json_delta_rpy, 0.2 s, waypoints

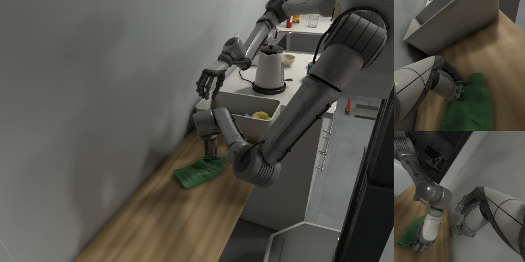R 542 -14 276, 14 40 -90, 31 85 43, 39, tips 14 23 134, 25 78 136, 6 79 135, -11 79 131. L 516 56 21, -4 17 -98, -22 96 18, 2, tips 19 -48 129, 24 -65 133, 7 -67 133, -11 -69 132. Camera 139 1014 818, 35 -77 -54, -92 -38 -6

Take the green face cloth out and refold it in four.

{"right": {"position": {"x": 0.2, "y": 0.8, "z": -0.2}, "thumb": {"thumb_x": 0.0, "thumb_y": 0.5, "thumb_z": -0.4}, "index": {"index_x": -0.1, "index_y": -0.4, "index_z": -0.7}, "middle": {"middle_x": 0.1, "middle_y": 0.5, "middle_z": 0.2}, "ring": {"ring_x": 0.0, "ring_y": 0.4, "ring_z": 0.0}}, "left": {"position": {"x": -1.1, "y": 4.5, "z": -1.2}, "rotation": {"roll": -0.9, "pitch": -0.1, "yaw": 0.0}, "grip": 0.00, "thumb": {"thumb_x": 0.9, "thumb_y": -17.9, "thumb_z": -7.7}, "index": {"index_x": -0.7, "index_y": 15.7, "index_z": -4.7}, "middle": {"middle_x": -0.9, "middle_y": 7.9, "middle_z": -1.7}, "ring": {"ring_x": 0.0, "ring_y": 5.6, "ring_z": 0.1}}}
